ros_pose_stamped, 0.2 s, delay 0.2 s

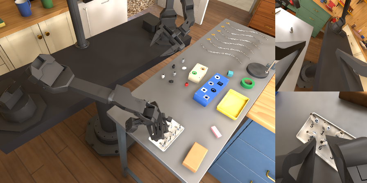R 562 -56 889, 29 46 -84, 82 -57 -4, 22. L 295 136 1027, -9 -90 -42, -94 -6 33, 66. Camera 773 -408 1582, -48 43 -77, 65 76 2
right_pose: {position: {x: 0.5622, y: -0.0564, z: 0.8886}, orientation: {x: -0.853, y: -0.438, z: -0.244, w: 0.147}}
right_gripper: {position: 0.0218}
left_pose: {position: {x: 0.2951, y: 0.1358, z: 1.0275}, orientation: {x: 0.670, y: -0.510, z: 0.282, w: 0.460}}
left_gripper: {position: 0.0660}

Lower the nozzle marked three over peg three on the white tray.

right_pose: {position: {x: 0.5146, y: -0.0406, z: 0.9303}, orientation: {x: -0.831, y: -0.474, z: -0.247, w: 0.155}}
right_gripper: {position: 0.0377}
left_pose: {position: {x: 0.2951, y: 0.1358, z: 1.0274}, orientation: {x: 0.670, y: -0.509, z: 0.282, w: 0.461}}
